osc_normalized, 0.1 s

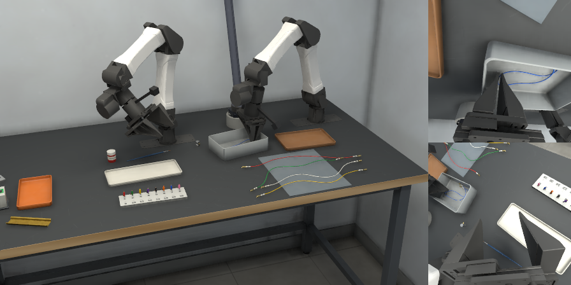R 260 -344 941, 39 55 -74, 75 -66 -10, 75. L 199 -16 820, -16 -11 -98, 19 -98 8, 5. Camera 1885 -661 1673, -87 26 -43, 29 96 -2

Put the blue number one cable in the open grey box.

[0.000, 0.000, 0.000, 0.000, 0.000, 0.000, -1.00, 0.000, 0.000, 0.000, 0.000, 0.000, 0.000, 0.53]
